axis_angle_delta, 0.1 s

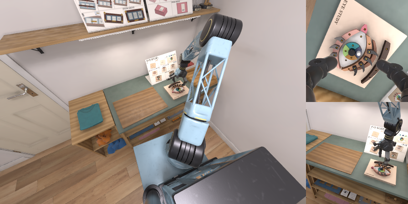R 670 -372 143, 0 0 -100, 83 55 0, 73, tips 0 -49 175, 30 119 162, 0 47 177, -30 124 157. Camera 9 177 903, 55 -21 -81, -36 -93 0

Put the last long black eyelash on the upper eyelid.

position: -0.6 1.5 0.0; rotation: 0.06 -0.01 -1.00 4.8; gripper: 9.2; thumb: 0.0 -1.0 0.1; index: 0.0 0.6 -0.6; middle: 0.0 1.1 0.2; ring: 0.0 0.0 0.0
